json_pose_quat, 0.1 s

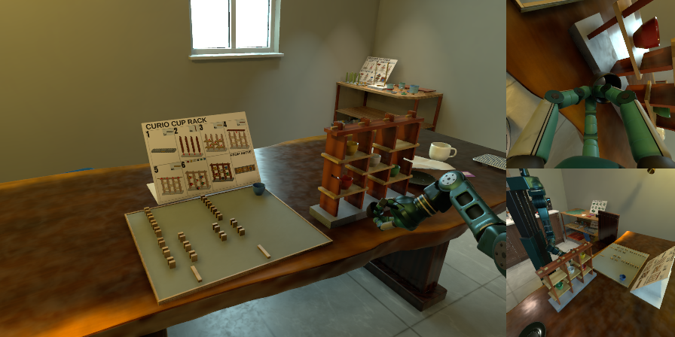R 343 -271 64, 63 -50 -59, -28 -86 42, 3, tips 0 -9 151, 9 5 152, -8 5 152. Base. Camera 308 705 605, 39 -83 -39, -90 -43 2
{"arm": {"position": [0.343, -0.271, 0.064], "rotation": [0.256, 0.891, -0.052, 0.371], "gripper": 0.003, "thumb": [0.000, -0.009, 0.151], "index": [0.009, 0.005, 0.152], "middle": [-0.008, 0.005, 0.152]}, "base": [0.000, 0.000, 0.000]}

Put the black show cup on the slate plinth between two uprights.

{"arm": {"position": [0.315, -0.319, 0.064], "rotation": [0.256, 0.891, -0.053, 0.371], "gripper": 0.000, "thumb": [0.000, -0.006, 0.150], "index": [0.005, 0.001, 0.150], "middle": [-0.006, 0.003, 0.151]}}
